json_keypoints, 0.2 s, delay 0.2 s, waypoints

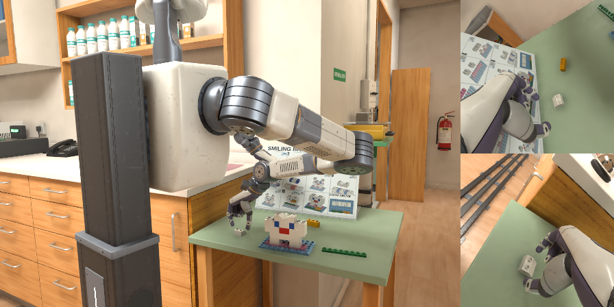R 396 84 39, 0 0 -100, -7 100 0, 32, tips 15 14 124, 15 80 125, 6 43 74, -10 40 66, -21 39 60. L 620 110 142, 0 0 -100, -51 86 0, 28, tips 16 -17 124, 15 -76 125, 6 -43 74, -10 -40 66, -21 -40 59. Base. Camera -473 -663 447, 74 66 -14, 67 -74 -3
{"right": {"points": [396.4, 84.3, 158.7, 398.0, 58.2, 38.6, 394.3, 110.6, 38.7], "thumb": [14.8, 13.9, 124.0], "index": [14.8, 79.7, 125.4], "middle": [6.5, 43.2, 74.4], "ring": [-9.7, 40.5, 66.4], "little": [-21.4, 39.4, 59.5]}, "left": {"points": [620.7, 110.3, 261.8, 608.2, 130.6, 141.8, 632.8, 89.6, 141.8], "thumb": [15.6, -17.0, 124.0], "index": [15.2, -76.5, 125.4], "middle": [5.7, -43.1, 74.0], "ring": [-9.9, -39.8, 66.1], "little": [-21.1, -39.5, 59.2]}, "base": [0.0, 0.0, 0.000]}

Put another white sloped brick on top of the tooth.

{"right": {"points": [395.3, 84.2, 157.7, 396.7, 58.2, 37.7, 393.7, 110.6, 37.8], "thumb": [14.9, 13.8, 123.8], "index": [14.4, 80.4, 125.3], "middle": [6.5, 43.2, 73.7], "ring": [-9.8, 40.6, 66.0], "little": [-21.3, 39.4, 58.9]}, "left": {"points": [621.7, 110.8, 262.5, 608.9, 131.0, 142.5, 633.5, 90.0, 142.5], "thumb": [15.6, -17.2, 124.0], "index": [15.1, -77.1, 125.3], "middle": [5.7, -43.1, 74.2], "ring": [-9.9, -39.9, 65.6], "little": [-21.6, -39.4, 58.6]}, "base": [-0.4, -0.3, 0.001]}
